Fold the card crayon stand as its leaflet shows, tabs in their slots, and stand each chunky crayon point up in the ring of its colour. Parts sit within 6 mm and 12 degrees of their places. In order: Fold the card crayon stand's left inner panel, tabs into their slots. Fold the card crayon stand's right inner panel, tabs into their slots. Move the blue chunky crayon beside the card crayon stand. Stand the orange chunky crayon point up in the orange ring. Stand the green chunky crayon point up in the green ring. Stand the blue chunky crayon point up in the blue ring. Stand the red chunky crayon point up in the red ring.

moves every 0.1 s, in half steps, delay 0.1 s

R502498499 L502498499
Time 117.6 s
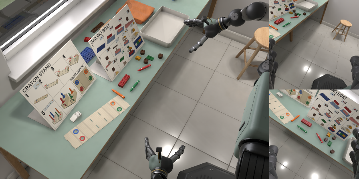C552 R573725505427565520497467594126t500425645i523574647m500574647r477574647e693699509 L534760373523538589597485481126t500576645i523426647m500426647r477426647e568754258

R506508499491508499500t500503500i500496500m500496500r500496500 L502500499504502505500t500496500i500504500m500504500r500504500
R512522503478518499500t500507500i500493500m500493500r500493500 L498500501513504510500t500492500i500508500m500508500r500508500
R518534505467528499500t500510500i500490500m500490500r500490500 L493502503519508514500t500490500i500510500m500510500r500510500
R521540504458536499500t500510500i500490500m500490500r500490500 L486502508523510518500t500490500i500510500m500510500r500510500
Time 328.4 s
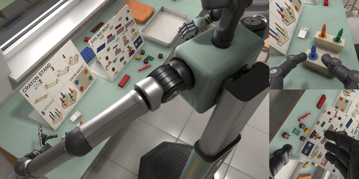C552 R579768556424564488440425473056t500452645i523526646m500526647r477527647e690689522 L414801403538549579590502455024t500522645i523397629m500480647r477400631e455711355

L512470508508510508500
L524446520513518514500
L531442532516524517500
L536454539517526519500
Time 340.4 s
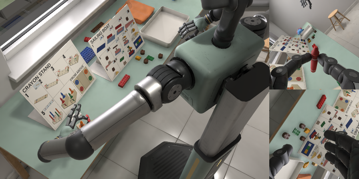C552 R579768556424564488440425473056t500452645i523526646m500526647r477527647e690689522 L446786417563512577547573450009t500515645i523409638m500489647r477412640e457707350

L448498435462470462500e519498472
L451504441460468463500t500495498m500506498e515498478
L454514454457466466500t500494498i500497498m500507497r500502501
L460522467455466467500i500498499m500508497r500504502
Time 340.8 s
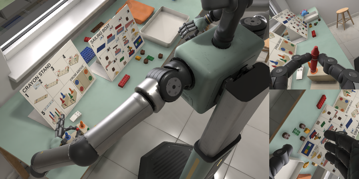C552 R580768556424564488440425473056t500452645i523526646m500526647r477527647e690690522 L434787404548521585575540447009t500515645i523409638m500489647r477410639e461706345

L471532484457468471500t500493497i500499500m500509496r500506503
L481538497461472475500i500502501m500510496r500506504
L492538506466478482500i500503502r500505503
L496536511473484488500r500506503
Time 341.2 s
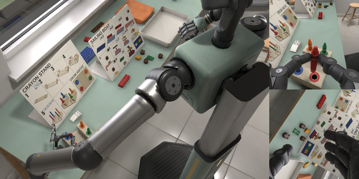C552 R579768556424564488440425473056t500452645i523526646m500526647r477527647e690689522 L428795402535539585591508459008t500514645i523410639m500489647r477416642e464709342

L499524509484490494500
L502508504493496499500
Lt500496499m500507498
L502498499t500497499i500496497m500505498r500496498
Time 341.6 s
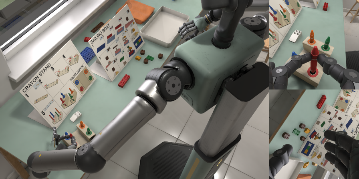C552 R579768556424564488440425473056t500452645i523526646m500526647r477527647e690689522 L428799403532547582593500464008t500514645i523412641m500489647r477421644e466711341

Li500494496r500493497
L502502499503500501500i500493495r500492496
L504506498r500493496
L504508498503500501500
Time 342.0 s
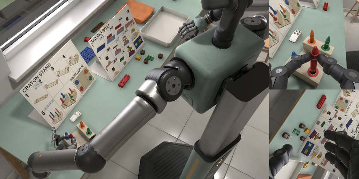C552 R579768556424564488440425473056t500452645i523526646m500526647r477527647e690689522 L428800403531546583593500464008t500514645i523409638m500488647r477414641e466712341

L502508499i500496497r500497498
L500510500
L502510499
L502508499
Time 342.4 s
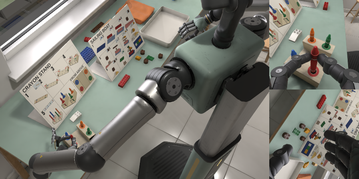C552 R579768556424564488440425473056t500452645i523526646m500526647r477527647e690689522 L428802403531546583593501464008t500514645i523406636m500488647r477411639e466713342

L502506499
L502506499
L502508499
L502508499
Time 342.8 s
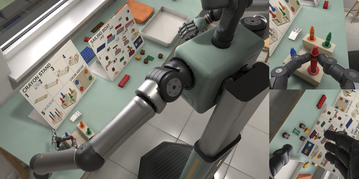C552 R579768556424564488440425473056t500452645i523526646m500526647r477527647e690689522 L428804403531546583593501464008t500514645i523405636m500488647r477410639e465714343

L502508499
hold
hold
hold
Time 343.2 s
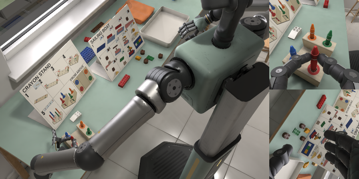C552 R579768556424564488440425473056t500452645i523526646m500526647r477527647e690689522 L428806403531546583593501464008t500514645i523405636m500488647r477410639e465715344

hold
hold
L503498501
hold
hold
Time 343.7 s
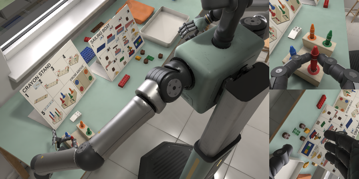C552 R579768556424564488440425473056t500452645i523526646m500526647r477527647e690689522 L428806403531546583593501464008t500514645i523405636m500488647r477410639e465715344

hold
L503518501
L503536501
L502540499
L500534500
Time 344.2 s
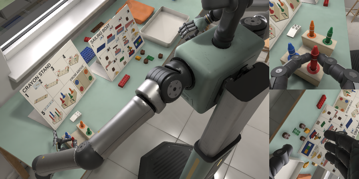C552 R580768556424564488440425473056t500452645i523526646m500526647r477527647e690689522 L428810404531546583593501464008t500514645i523405636m500488647r477410639e464717346

L502520499
L502506499
hold
hold
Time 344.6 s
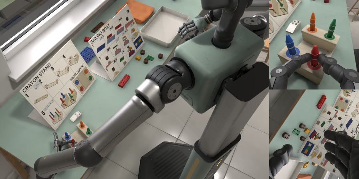C552 R579768556424564488440425473056t500452645i523526646m500526647r477527647e690689522 L428815403531546583593501464008t500514645i523405636m500488647r477410639e463720349

hold
Lt500496498i500500499m500507497r500501501
Lt500497499m500504498
Lt500499500m500501500r500501500
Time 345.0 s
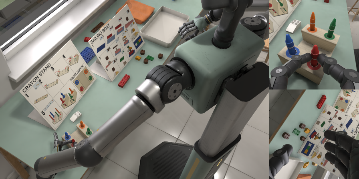C552 R580768556424564488440425473056t500452645i523526646m500526647r477527647e690689522 L428815403531546583593501464008t500514645i523406636m500489646r477410639e463720349

Lt500501500i500498498m500499500r500500499
Lm500499500r500499499
Lt500502500m500499500
Lt500502500m500498500
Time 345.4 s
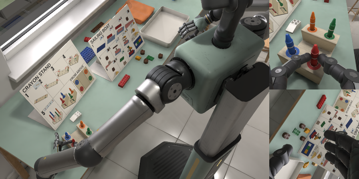C552 R579768556424564488440425473056t500452645i523526646m500526647r477527647e690689522 L428815403531546583593501464010t500515645i523410639m500487647r477411639e463720349

Lt500505500m500496500
Lt500508500m500492500r500494497
Lt500510500i500489492m500489500r500492495
Lt500511500m500488500r500491493
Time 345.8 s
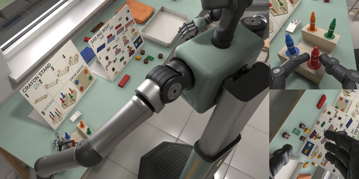C552 R579768556424564488440425473056t500452645i523526646m500526647r477527647e690689522 L428815404531546583593501464018t500519645i523410639m500484647r477408638e463720349

Li500492494
hold
Lt500502500i500496497
Li500496496
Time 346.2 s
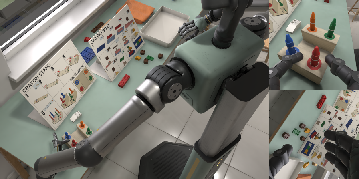C552 R579768556424564488440425473056t500452645i523526646m500526647r477527647e690689522 L428815404531546583593501464040t500529645i523402633m500472647r477403634e463720349

hold
Li500496496
L499494492i500496496
L494482476i500496496
L490466463
L489444459
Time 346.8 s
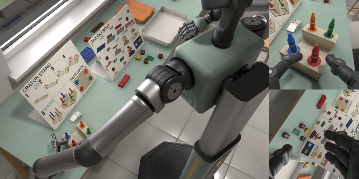C552 R579768556424564488440425473056t500452645i523526646m500526647r477527647e690689522 L427812400531546583593501464040t500530645i523402633m500472647r477403634e463719348

L491426458
L501418456i500496496
L510418457
L515418459
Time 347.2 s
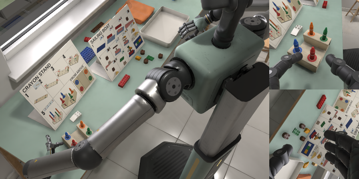C552 R579768556424564488440425473056t500452645i523526646m500526647r477527647e690689522 L425797391531546583594501465040t500530645i523402633m500472647r477403634e464710343

L516424462
L516438471i500494494
L513456479
L509478490i500496496
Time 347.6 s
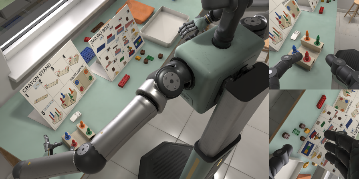C552 R580768556424564488440425473056t500452645i523526646m500526647r477527647e690689522 L428782384531547583594501465040t500530645i523402633m500472647r477403634e467704337

Li500496496
hold
Li500496496
hold
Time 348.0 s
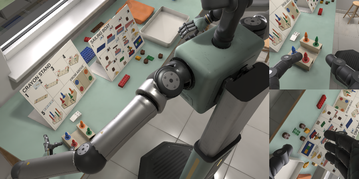C552 R579768556424564488440425473056t500452645i523526646m500526647r477527647e690689522 L428781383531546583593501464040t500530645i523402633m500472647r477403634e467703337

hold
hold
Li500496496
hold
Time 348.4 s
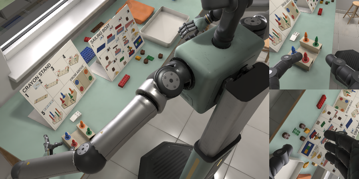C552 R579768556424564488440425473056t500452645i523526646m500526647r477527647e690689522 L428781383531546583593501464040t500530645i523402633m500472647r477403634e467703337

hold
hold
Li500496496
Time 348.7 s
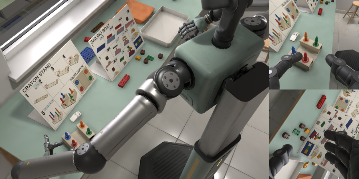C552 R579768556424564488440425473056t500452645i523526646m500526647r477527647e690689522 L428781383531546583593501464040t500530645i523402633m500472647r477403634e467703337

hold
hold
hold
Li500496496
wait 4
Li500496496
hold
hold
hold
Li500496497
hold
hold
Li500496496
hold
Li500496497
Li500498498
Li500496497
hold
Li500499499
done
